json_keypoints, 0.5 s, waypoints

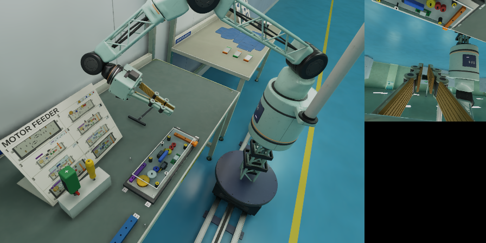R 631 382 1089, -91 8 -41, -8 -100 0, 15. Base. Camera 538 1105 1705, 2 -73 -68, -98 -15 13
{"arm": {"points": [740.2, 373.1, 1137.8, 632.4, 399.6, 1089.1, 629.6, 364.6, 1089.0]}, "base": [0.0, 0.0, 0.000]}

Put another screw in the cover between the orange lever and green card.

{"arm": {"points": [708.8, 572.3, 1159.3, 619.6, 547.4, 1081.1, 635.3, 516.1, 1080.9]}, "base": [0.0, 0.1, 0.000]}
